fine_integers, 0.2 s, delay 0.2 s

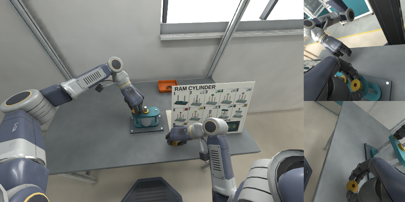R 315 -143 52, 0 0 -100, 33 94 0, 20, tips 15 29 124, 24 64 125, 6 64 125, -10 43 56, -22 42 51. L 464 53 154, 0 -1 -100, 72 69 0, 20, tips 14 -29 124, 24 -63 126, 6 -64 125, -10 -43 56, -22 -42 51. Base. Head -5 50. Camera 110 -7 647, 64 -5 -77, -9 -100 0
31507,-14341,5155,5311,30935,-1,2015,1455,2921,12364,2351,6428,12469,596,6444,12478,-1008,4310,5573,-2181,4176,5125,46423,5259,15410,12354,28859,-81,1963,1437,-2909,12424,2405,-6333,12588,564,-6412,12519,-1011,-4340,5560,-2200,-4165,5066,0,0,0,-857,8716

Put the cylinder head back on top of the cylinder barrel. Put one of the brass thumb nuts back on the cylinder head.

31506,-14360,5188,5315,30932,3,542,1521,4486,11904,2280,5630,12292,588,5601,12257,-1021,4341,5546,-2141,4173,5131,46431,5248,15341,14234,28026,45,2793,1479,-2441,12466,2428,-6835,12619,559,-6856,12540,-1023,-4367,5545,-2160,-4165,5061,16,-18,-1,-849,8713
